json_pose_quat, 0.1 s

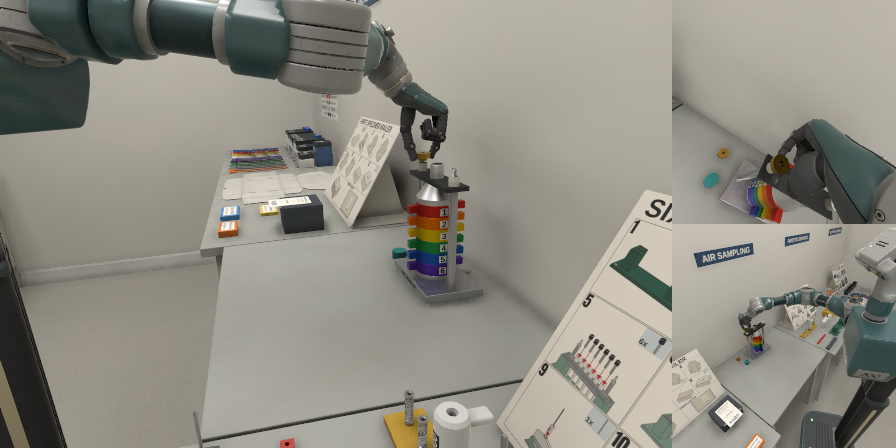R 643 -243 244, 0 0 -100, 90 -44 0, 13, tips 12 26 125, 19 64 125, 6 45 69, -10 42 62, -22 41 56. Base. Camera -11 -833 388, 56 77 -31, 80 -60 -5
{"arm": {"position": [0.643, -0.243, 0.244], "rotation": [0.000, 0.850, 0.527, -0.001], "gripper": 0.013, "thumb": [0.012, 0.026, 0.125], "index": [0.019, 0.064, 0.125], "middle": [0.006, 0.045, 0.069], "ring": [-0.010, 0.042, 0.062], "little": [-0.022, 0.041, 0.056]}, "base": [0.000, 0.000, 0.000]}

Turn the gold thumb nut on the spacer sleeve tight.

{"arm": {"gripper": 0.000, "thumb": [0.019, 0.035, 0.122], "index": [0.016, 0.058, 0.123]}}
